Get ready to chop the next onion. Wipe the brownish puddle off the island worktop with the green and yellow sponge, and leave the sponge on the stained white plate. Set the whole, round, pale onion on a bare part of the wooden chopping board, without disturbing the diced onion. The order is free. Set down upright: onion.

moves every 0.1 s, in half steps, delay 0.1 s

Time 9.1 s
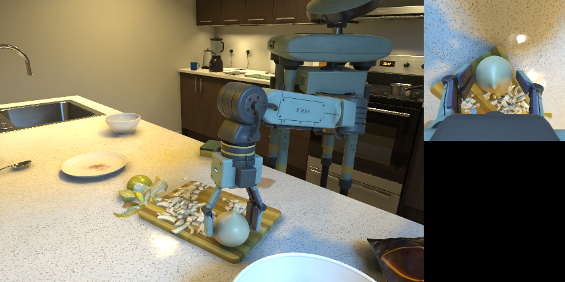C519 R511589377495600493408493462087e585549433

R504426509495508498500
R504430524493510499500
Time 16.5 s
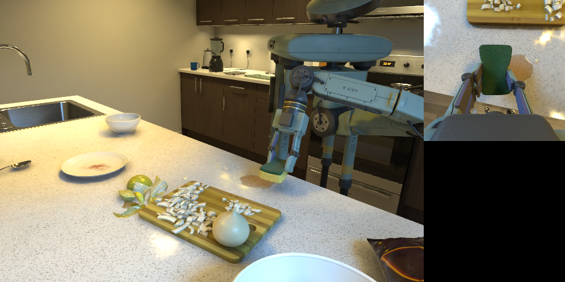C519 R550586444473589464419500559045e648553437

R520502471500502500500
R509500487
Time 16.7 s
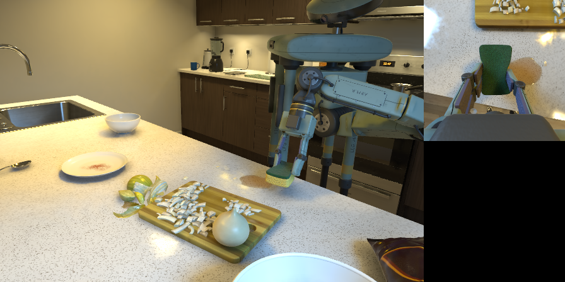C519 R553587439473589464419500559045e653556439

R504500494
R501500497
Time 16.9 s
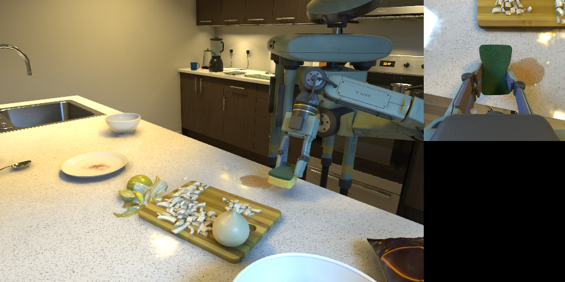C519 R554587438473589464420499560045e655558439

hold
hold
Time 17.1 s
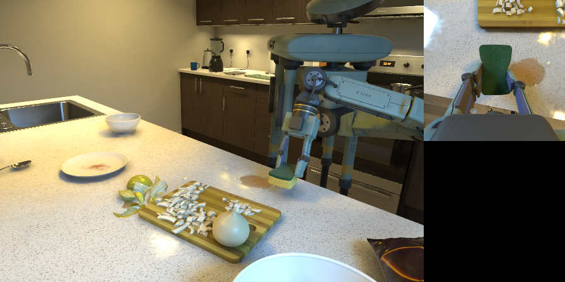C519 R554587438473589464420500560045e655558439

R500522500
R500544500
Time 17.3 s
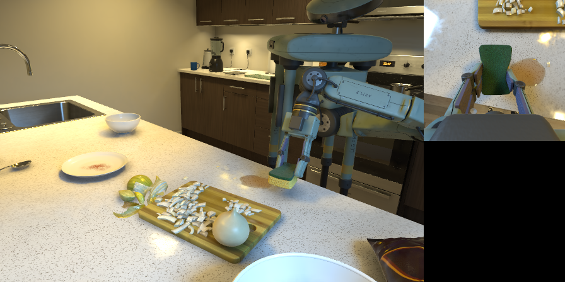C519 R554587438473589464420500560045e655558439

R500550500
R496542502
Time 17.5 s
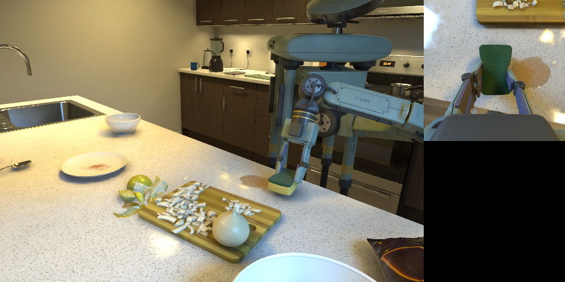C519 R554593438473589464420500560045e656560439

R485524511
R469510523
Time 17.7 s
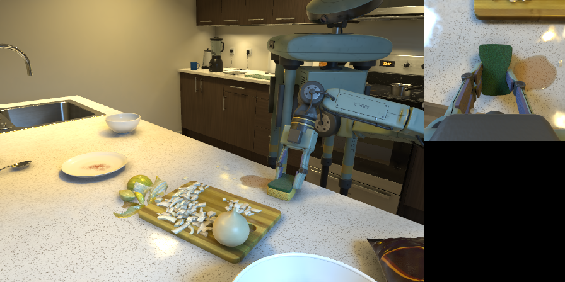C519 R554596438473589464420500559045e656562439

R456506533
R448504539
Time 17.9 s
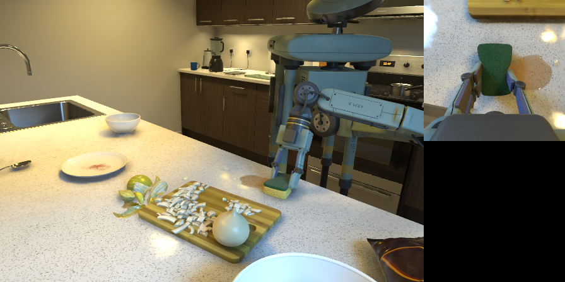C519 R550597441473589463420500559045e653561438

R442504542
R442502542e423478476
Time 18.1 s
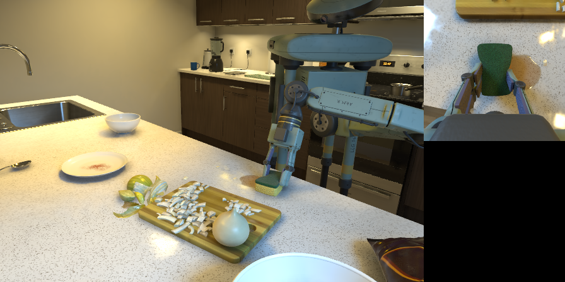C519 R545597445473589463419500559045e646558435

R442502542e420480479
R446504540e423482485
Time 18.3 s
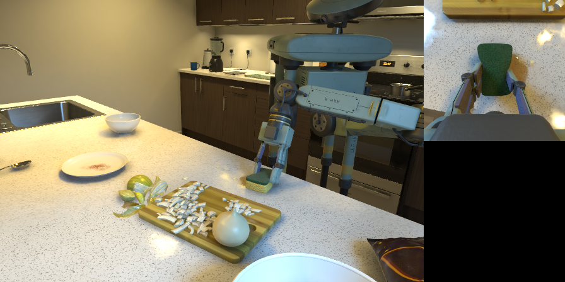C519 R539597449473589463420500559045e638555432

R451502538
R461502531
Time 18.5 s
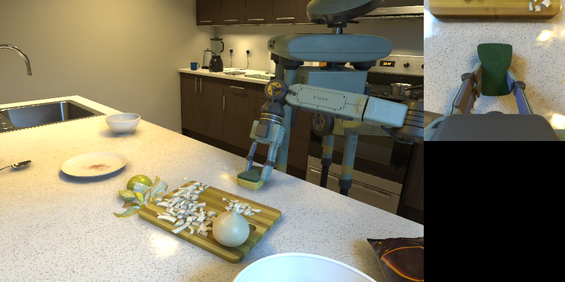C519 R534597453473589463419501559045e629552431

R476504524
R490502518
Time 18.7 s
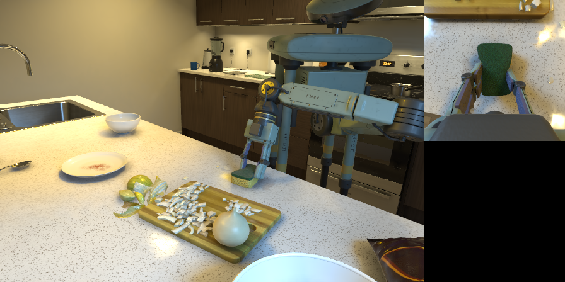C519 R530597456473589463420500559045e623550430

R498502514
R503504512
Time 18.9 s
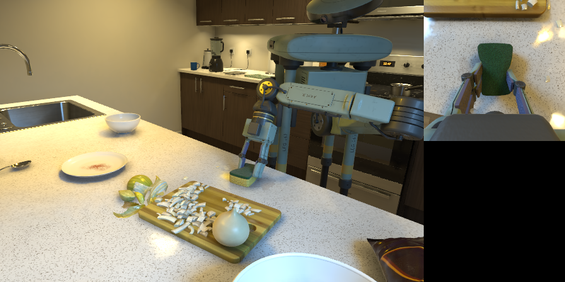C519 R530597457473589463420500559045e621550430

R517504499
R532502483
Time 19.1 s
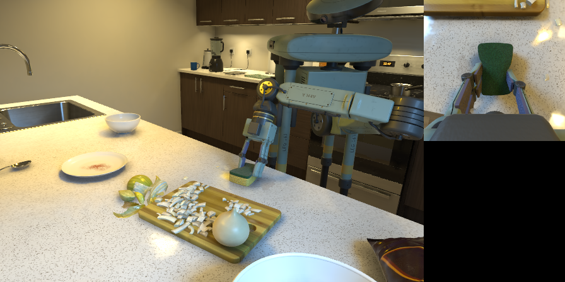C519 R530597458473589463420500560045e621549430

R548502470
R554502460
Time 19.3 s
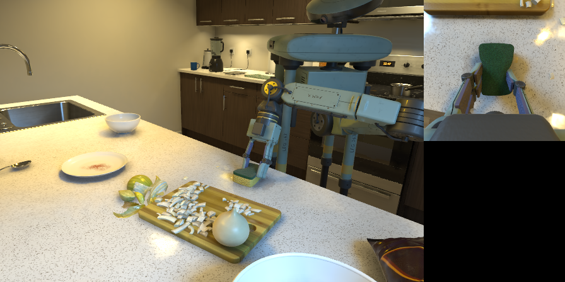C519 R534597456472589464420500560045e625551430

R556504459
R556504459
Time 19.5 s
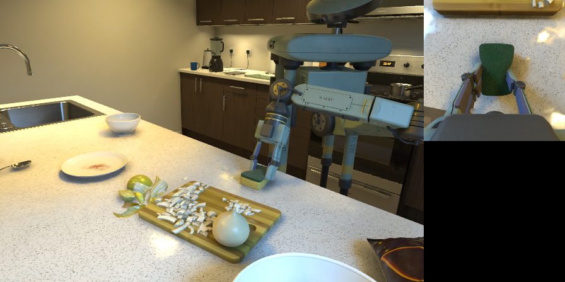C519 R539597452472589464420499560045e634553432

R551502463e564532519
R543500469e552526518
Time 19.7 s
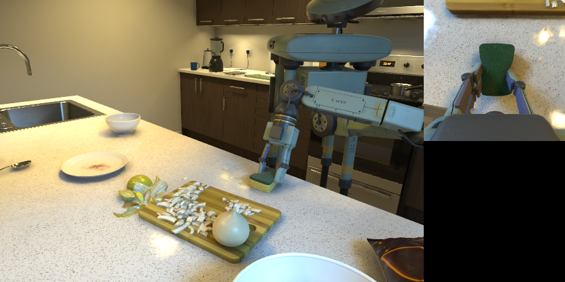C519 R545597448472589464420499560045e642556434

R525484482499500498500
R507462492
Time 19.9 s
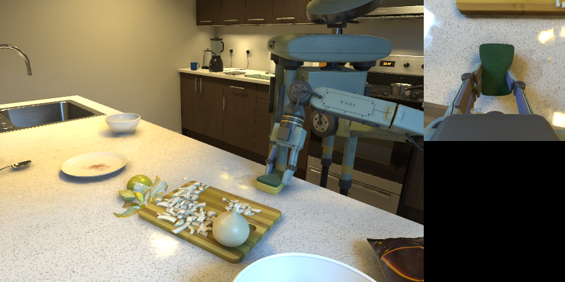C519 R549596445472589464420499560045e648559435

R489444501499502498500
R472440506
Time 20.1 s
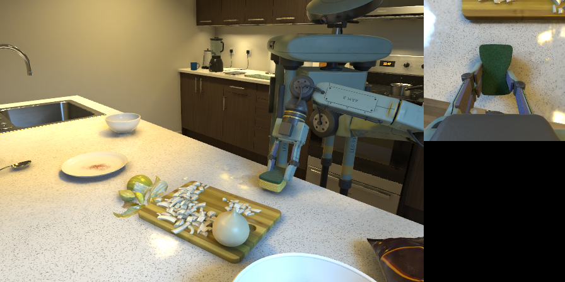C519 R549591444473589464420500560045e649558436

R444456512500504500500
R422478516500504500500
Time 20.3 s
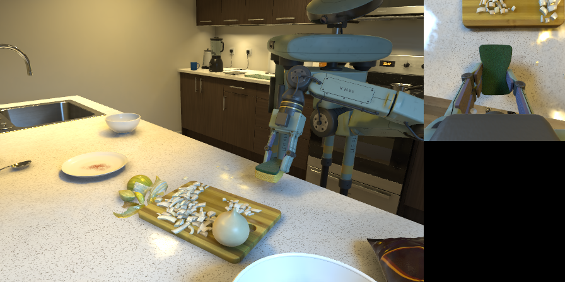C519 R545585445472589464421500561045e645553436

R407492518500504500500
R408498520500504500500e400476484
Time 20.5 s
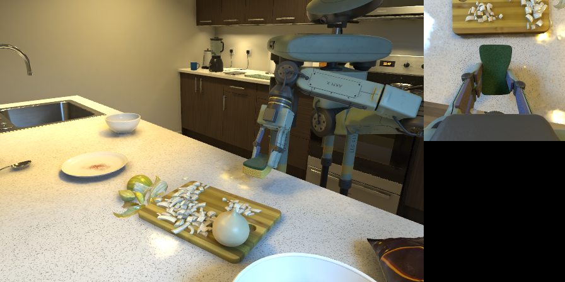C519 R536583447472589465422500562045e636549434

R421500519498504501500
R436500514499504503500
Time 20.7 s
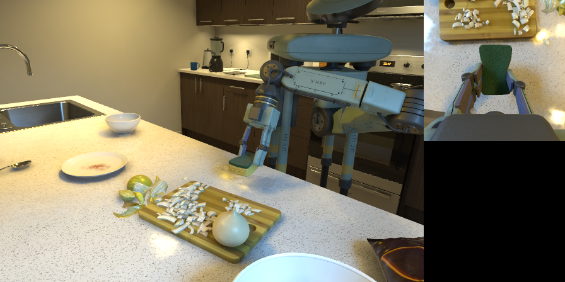C519 R526583449472590465423500563045e626546432

R458500508
R476500504
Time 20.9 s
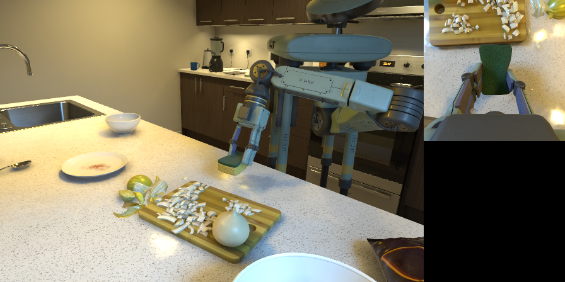C519 R520583451471589465423500564045e618544432

R487500501500502500500
R494500501
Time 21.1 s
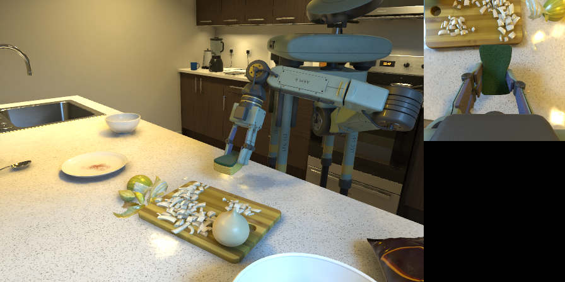C519 R518583451471589465423500564045e615544432

hold
hold
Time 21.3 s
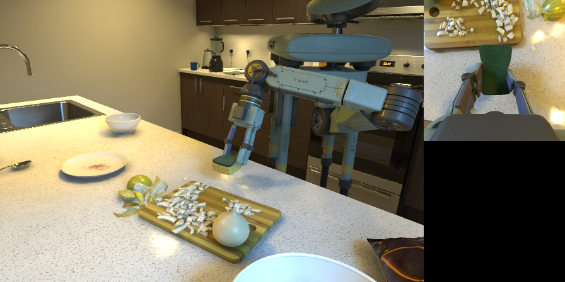C519 R517583451471589466424500565045e615544431

R500500500
hold
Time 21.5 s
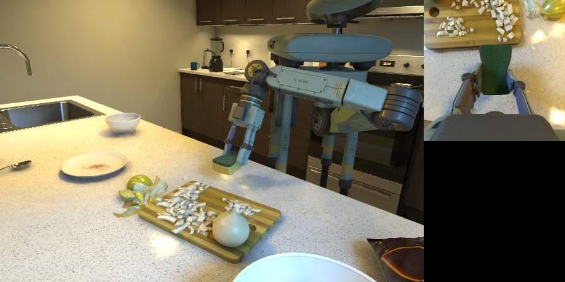C519 R518583451471589466424500565045e615544431

R496500502
R481498506
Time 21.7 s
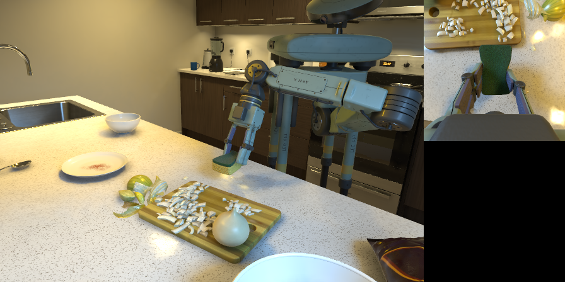C519 R517583451471589466424500565045e615544431

R460496514500502500500
R434492524498506501500
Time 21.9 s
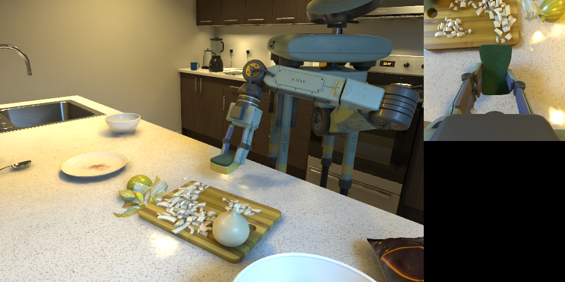C519 R515583452471589466424500565045e613543432

R417490529499506503500
R405490532501506502500
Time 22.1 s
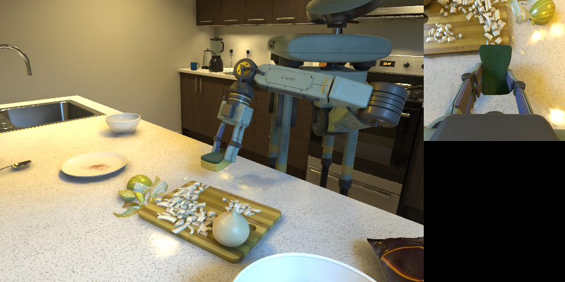C519 R507582455470589466425500567045e606542432

R399490533501506502500e402492521
R399488535499506503500e403498524
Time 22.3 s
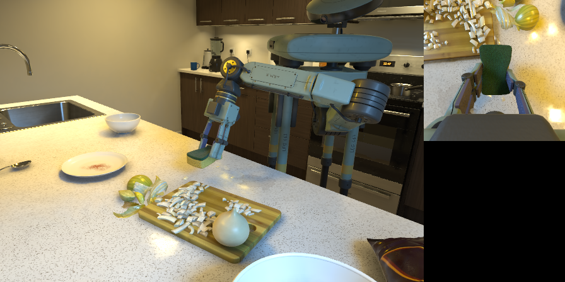C519 R497581458469589467427500568045e596540434

R401488534499506503500e402514525
R401488534499508503500e401526528
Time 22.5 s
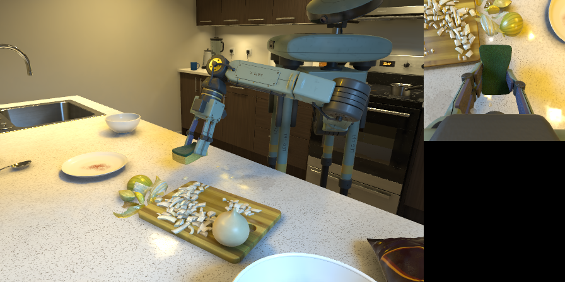C519 R486580462468589467428500570045e586539437

R400492532499508503500e407520536
R398494531499506503500e412508544
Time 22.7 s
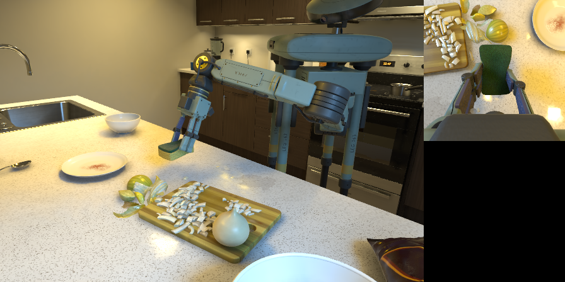C519 R475579466467589468430499572045e575542440

R398496527499506503500e419504550
R395502521499506503500e423510553
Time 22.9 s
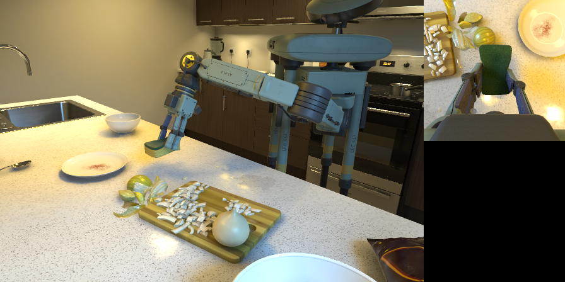C519 R464578469466589469432499573045e565543445

R396510517499506503500
R396514512499508503500
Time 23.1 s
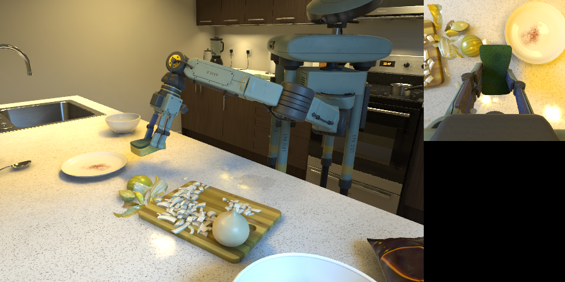C519 R453579472465589470433499574045e556544451

R394516509499508503500
R395516506498506505500
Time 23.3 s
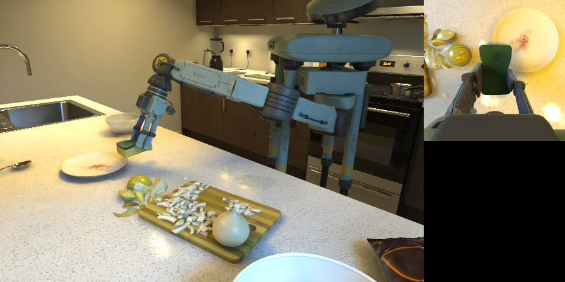C519 R442580473464589471435499576045e548545458

R396520508500506504500
R406526506499506503500
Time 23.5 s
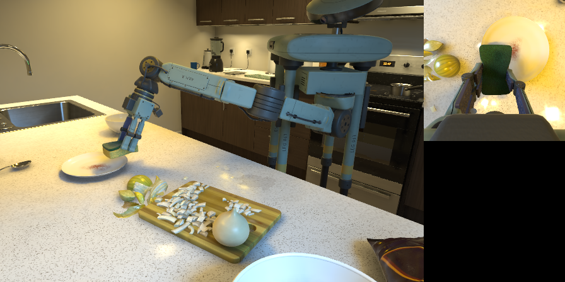C519 R431582474463588471437499578045e540547466

R418536504499506503500
R444544502
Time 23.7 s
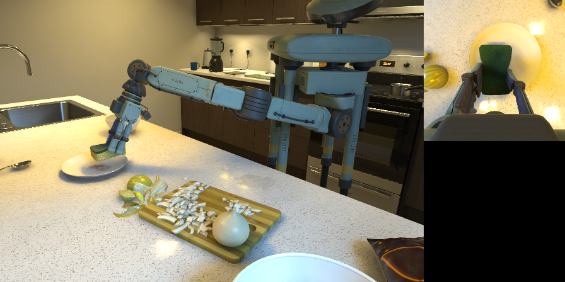C519 R421585475462588472439499579045e533550477

R466544498
R482536495
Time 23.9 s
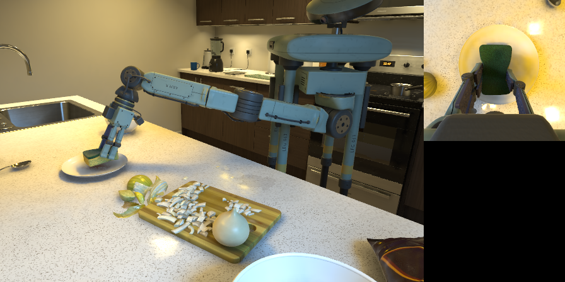C519 R416590475462588473439499579045e529553485

R491526495
R496514500
